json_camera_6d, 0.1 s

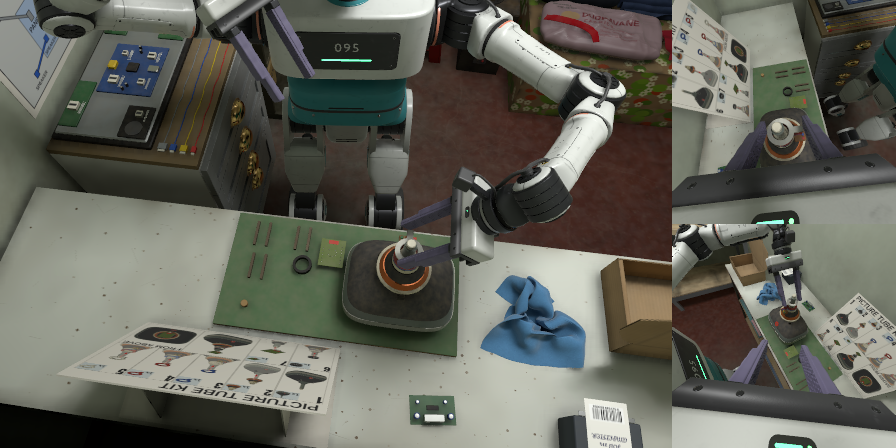R -74 -235 789, 50 74 45, -69 65 -31, 60. L 128 34 843, -59 29 76, 14 -89 44, 66. Base. Camera 1017, -1 -44 -90
{"right": {"position": [-0.074, -0.235, 0.789], "rotation": [0.523, 0.152, -0.839, -0.691, 0.652, -0.312], "gripper": 0.060}, "left": {"position": [0.128, 0.034, 0.843], "rotation": [-0.797, -0.367, -0.480, 0.141, -0.885, 0.443], "gripper": 0.066}, "base": [0.000, 0.000, 0.000]}

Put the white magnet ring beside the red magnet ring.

{"right": {"position": [-0.074, -0.235, 0.789], "rotation": [0.523, 0.152, -0.839, -0.691, 0.652, -0.313], "gripper": 0.060}, "left": {"position": [0.128, 0.041, 0.857], "rotation": [-0.797, -0.367, -0.479, 0.141, -0.885, 0.443], "gripper": 0.056}, "base": [0.000, 0.000, 0.000]}
